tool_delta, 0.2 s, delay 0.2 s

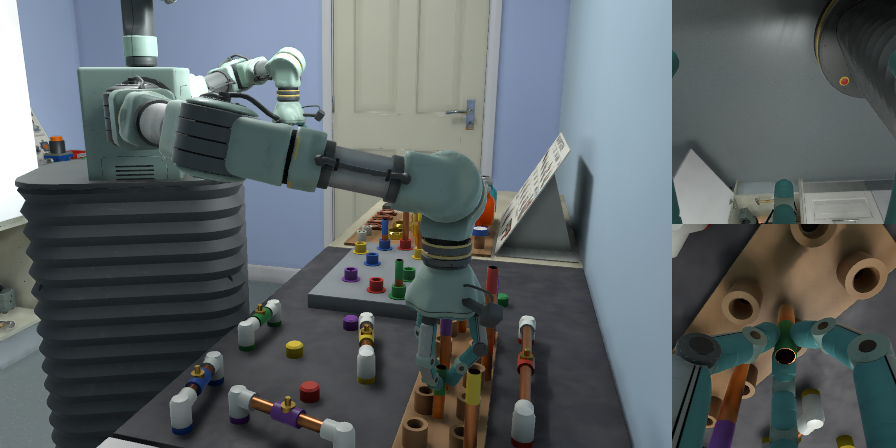R 132 372 676, 0 100 0, -99 0 10, 9, tips 0 -12 146, 12 7 146, -11 6 146. L -125 224 1567, 0 100 0, 14 0 -99, 142, tips 0 82 147, 71 -41 147, -71 -41 147. Base. Camera 441, 0 25 97, 100 0 0

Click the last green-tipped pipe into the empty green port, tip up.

R499501499500500500491t500509496i489493493m512494493 L500500500500500500500 B500500500
